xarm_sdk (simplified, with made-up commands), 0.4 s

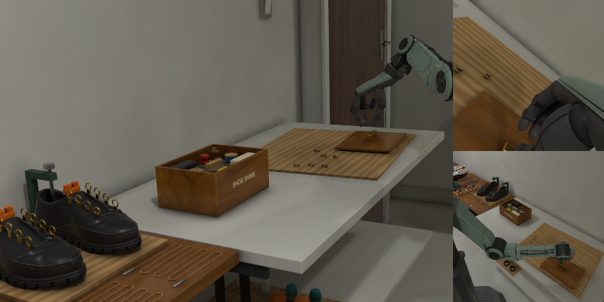R 96 -650 88, 3 -2 -100, 77 -64 4, 18, tips 20 38 148, 31 75 150, 8 75 150, -13 48 79. Base. Camera 939 1102 481, -20 -95 -24, -97 22 -5
arm.set_servo_cartesian([96.0, -650.2, 88.1, 177.9, -0.3, 50.0])
arm.set_gripper_position(134)
arm.move_thumb(19.9, 37.6, 148.4)
arm.move_index(31.2, 74.6, 150.0)
arm.move_middle(7.9, 74.9, 150.3)
arm.move_ring(-13.3, 48.5, 79.5)
base.move(0.0, 0.0, 0.0)

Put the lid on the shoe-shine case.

arm.set_servo_cartesian([79.0, -660.3, 77.2, 177.9, 0.2, 49.9])
arm.move_thumb(19.8, 37.7, 148.4)
arm.move_index(31.2, 74.7, 150.0)
arm.move_middle(7.9, 74.9, 150.2)
arm.move_ring(-13.3, 48.8, 79.3)
